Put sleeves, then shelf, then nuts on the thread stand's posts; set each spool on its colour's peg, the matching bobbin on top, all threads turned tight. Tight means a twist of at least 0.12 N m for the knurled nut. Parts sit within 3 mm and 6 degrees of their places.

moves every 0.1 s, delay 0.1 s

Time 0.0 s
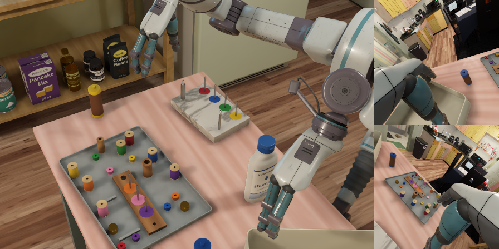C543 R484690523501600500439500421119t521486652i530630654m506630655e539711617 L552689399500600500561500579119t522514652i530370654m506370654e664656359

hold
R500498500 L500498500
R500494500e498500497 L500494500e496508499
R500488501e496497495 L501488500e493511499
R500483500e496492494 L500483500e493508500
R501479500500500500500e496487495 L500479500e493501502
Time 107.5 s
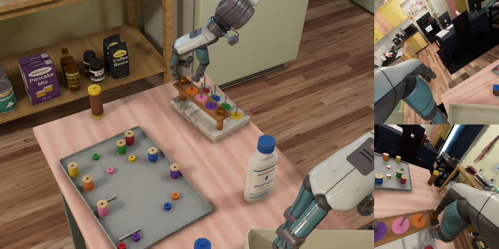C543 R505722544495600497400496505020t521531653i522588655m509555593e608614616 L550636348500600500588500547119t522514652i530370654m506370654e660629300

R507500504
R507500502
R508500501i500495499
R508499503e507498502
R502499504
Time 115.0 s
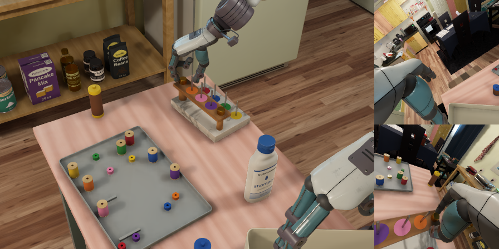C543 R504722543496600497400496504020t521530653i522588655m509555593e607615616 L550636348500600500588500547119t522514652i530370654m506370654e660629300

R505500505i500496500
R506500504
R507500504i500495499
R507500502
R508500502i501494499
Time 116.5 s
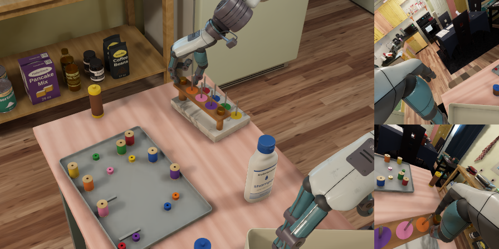C543 R504722540495600497400496504020t521531653i522587655m509555593e605616616 L551636348500600500588500547119t522514652i530370654m506370654e660629300

R501501508
R503501507i500496500
R504500506
R505499505
R506500505i500496499
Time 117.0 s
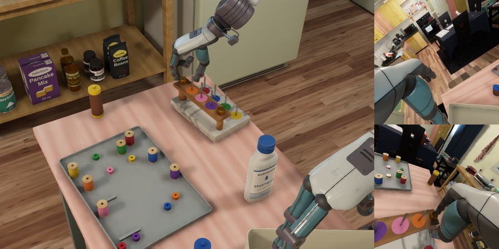C543 R505722544495600497400496505020t521531653i522588655m509555593e607613616 L550636348500600500588500547119t522514652i530370654m506370654e660629300

R507500504i500495499
R507500502e506499502
R507500501i501495499
R508500503
R507499504
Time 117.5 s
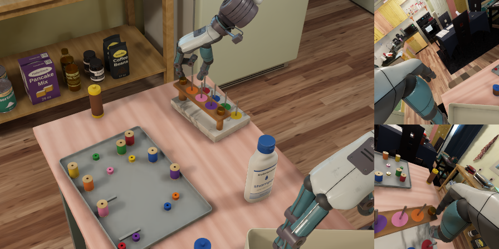C543 R508722546495600497400496505019t521531653i522585655m509555593e611612617 L550636348500600500588500547119t522514652i530370654m506370654e660629300

R504499503
R501500501i499502500
hold
Ri500503501
R494500500
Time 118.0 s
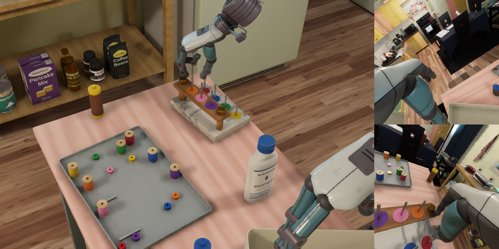C543 R509722547495600497400496505018t521531653i523584654m509555593e611611617 L551636348500600500588500547119t522514652i530370654m506370654e660629300

R481500500i500501500
R475500494
R483500480
R496500475
R504499486
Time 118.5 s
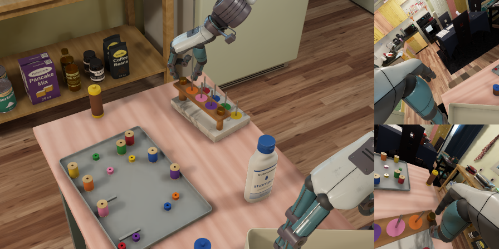C543 R502722542496600497400496504019t521531653i523586655m509555593e605617615 L550636348500600500588500547119t522514652i530370654m506370654e660629300

R507499501
R505500507
R502501508
R501501508i500497500
R503500507
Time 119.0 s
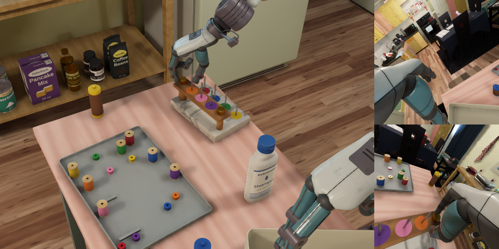C543 R504722542495600497400496504020t521531653i523588655m509555593e606615616 L551636348500600500588500547119t522514652i530370654m506370654e660629300

R504500506i500496500
R505500505
R506500505
R507500504i500495499
R507500502
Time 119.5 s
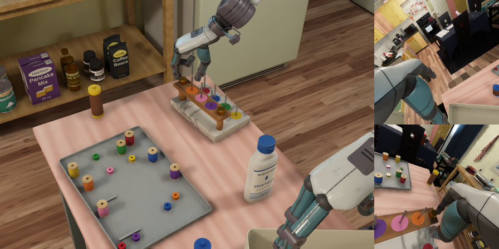C543 R506722545495600497400496505020t521531653i522588655m509555593e609613616 L550636348500600500588500547119t522514652i530370654m506370654e660629300

R507500501i500495499
R508500503i500495499
R502500504
R485499502
R475499495i500501500
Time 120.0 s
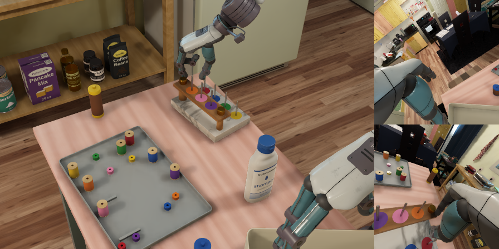C543 R508722547495600497400496505017t521531653i523583654m509555593e609612617 L551636348500600500588500547119t522514652i530370654m506370654e660629300

R483501481i500503501
R496501476
R505500486
R506498500
R505499506
